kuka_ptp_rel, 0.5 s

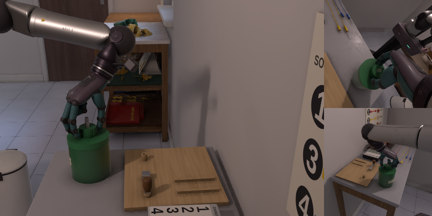R joints -52 73 -76 77 41 105 130, 495 69 132, 0 -1 -100, -89 -46 1, 49, tips 14 15 124, 24 79 126, 7 79 126, -10 41 62, -22 40 56. Torso joints 717. Camera 573 -768 515, 12 92 -37, 99 -13 0

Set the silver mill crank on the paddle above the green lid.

PTP_REL {A1 -6.98, A2 -9.00, A3 0.56, A4 4.83, A5 -13.61, A6 -10.42, A7 -16.43}
GRIP(48.4)
SET_ring({ring_x -0.2, ring_y 0.8, ring_z 3.2})
SET_little({little_x 0.7, little_y -0.7, little_z 1.9})
